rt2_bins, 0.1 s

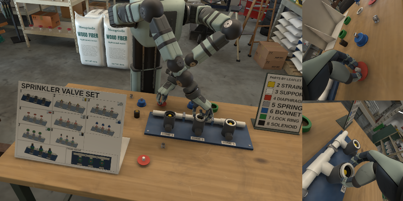R 554 34 97, 0 0 -100, 62 78 0, 40, tips 12 11 105, 20 64 105, 5 64 106, -8 34 55. L 309 -48 25, 0 -1 -100, -36 93 -1, 18, tips 13 -24 104, 20 -54 105, 5 -55 105, -9 -34 56. Base. Camera 1171 -449 707, -76 30 -58, 33 94 4

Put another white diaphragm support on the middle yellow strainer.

0 128 128 128 128 128 128 122 128 127 128 128 129 128 128 129 128 128 128 128 128 128 128 128 128 128 225 128 127 128 128 129 128 128 129 128 128 128 128 128 128 128
